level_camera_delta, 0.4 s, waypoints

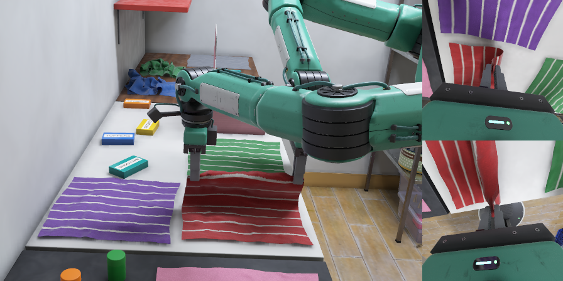R 216 475 967, -1 100 0, 2 0 100, 8. L -16 478 969, 1 100 0, 2 0 100, 8. Base. Camera 570, 2 38 93, 100 -4 0

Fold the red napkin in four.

R500509460500500500497 L500508460500500500497
